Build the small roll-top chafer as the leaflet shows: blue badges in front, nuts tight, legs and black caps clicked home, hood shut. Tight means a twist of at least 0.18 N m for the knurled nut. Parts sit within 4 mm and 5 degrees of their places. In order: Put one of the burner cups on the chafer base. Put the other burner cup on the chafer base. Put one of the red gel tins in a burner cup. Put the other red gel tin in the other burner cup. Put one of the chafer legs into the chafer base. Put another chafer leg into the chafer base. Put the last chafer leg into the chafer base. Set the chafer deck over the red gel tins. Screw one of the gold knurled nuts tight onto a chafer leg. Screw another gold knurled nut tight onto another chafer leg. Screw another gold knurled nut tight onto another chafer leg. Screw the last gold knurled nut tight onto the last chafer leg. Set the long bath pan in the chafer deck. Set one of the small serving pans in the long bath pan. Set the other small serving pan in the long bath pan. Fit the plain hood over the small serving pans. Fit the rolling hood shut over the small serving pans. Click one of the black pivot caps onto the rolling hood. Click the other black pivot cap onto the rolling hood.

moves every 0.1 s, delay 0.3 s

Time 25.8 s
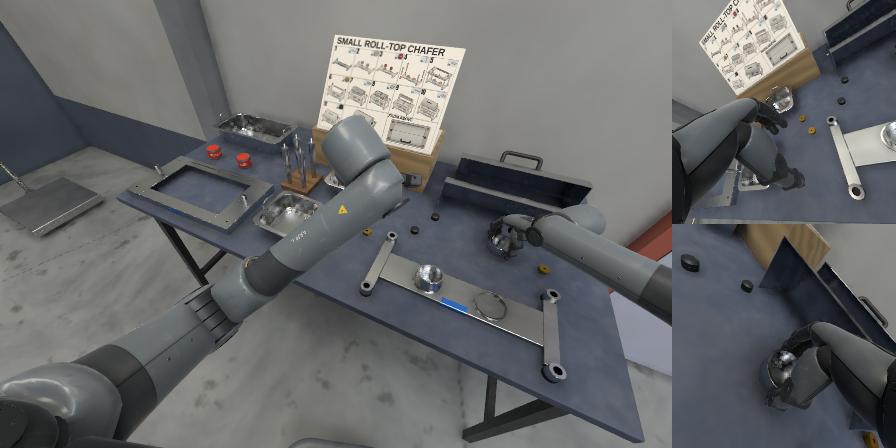C546 R623648368500600500493500600058t517508624i527582625m506582624r487541566e624573258 L517595351500600500486500401075t517499624i528408625m506408625r487460566e453603292

Rt503531495r500500497
Rr500500497
hold
R499498499m500484496r500501497
R496488494500498500500
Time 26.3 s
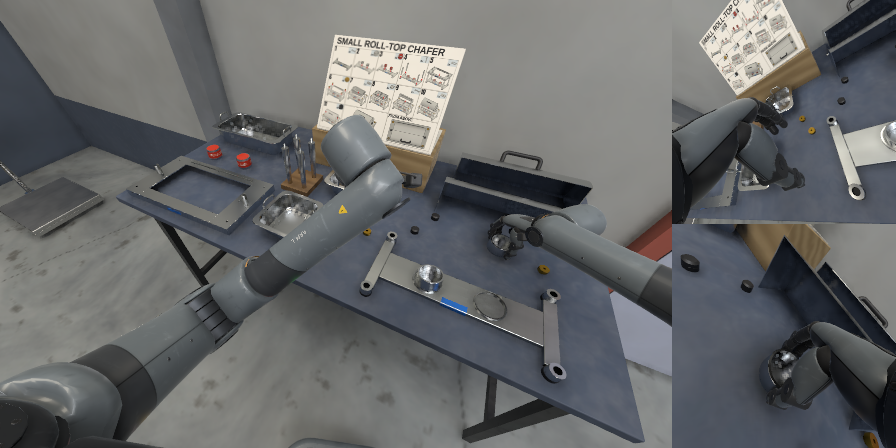C546 R623648368500600500493500600055t516509624i527581625m506581625r487541561e624573258 L517595351500600500486500401075t517499624i528408625m506408625r487460566e453603292

R492479486500496500500
R485479473500492500500r500501498
R478484461500487500500
R475487456500485500500
R474488456499485500500
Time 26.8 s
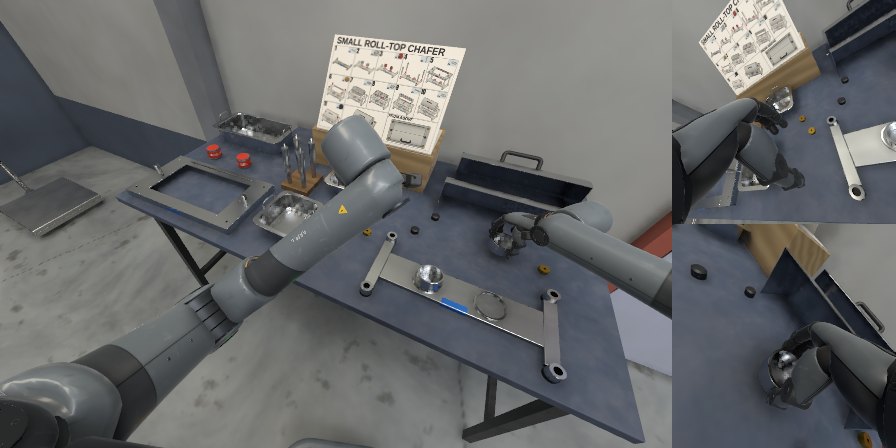C546 R620642363500600500489500599055t516509624i527581625m506581625r487542558e628568251 L517595351500600500486500401075t517499624i528408625m506408625r487460566e453603292

R474488456499486500500
R474488456499486500500
R474488456499485501500
R476491458499486501500
R483505470500490500500
